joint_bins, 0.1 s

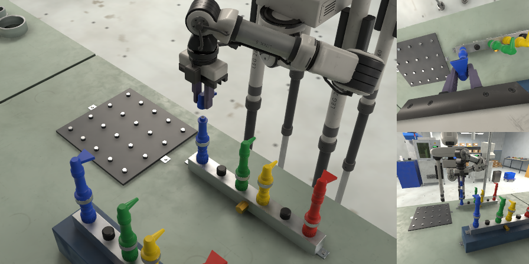R joints -69 109 60 118 58 106 -58, 594 29 240, 0 1 -100, -1 100 1, 24. Torso joints 594. Base. Camera 1262 645 966, -54 -51 -67, -69 73 0

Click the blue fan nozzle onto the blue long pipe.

128 126 131 130 131 126 128 0 128 128 128 128
